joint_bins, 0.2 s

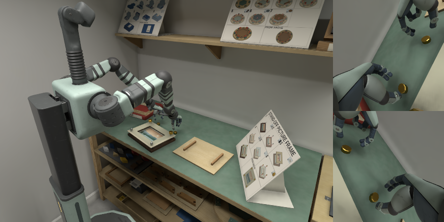R joints 108 1 25 83 16 12 -16, 601 -69 915, 1 0 -100, 97 23 1, 39, tips 12 13 105, 19 65 106, 5 65 105, -8 34 56. L joints 108 9 28 85 15 11 -27, 601 102 916, 0 1 -100, -96 27 0, 40, tips 13 -13 104, 20 -66 105, 5 -66 105, -8 -34 55. Torso joints 826. Base. Camera -276 -909 1617, 62 65 -43, 72 -69 -1

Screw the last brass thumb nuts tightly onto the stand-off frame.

116 126 126 116 123 127 126 126 128 128 128 128 128 128 128 128 128 128 128 128 118 126 126 122 124 132 127 128 128 128 128 128 128 128 128 128 128 128 128 128 128 128 128 128
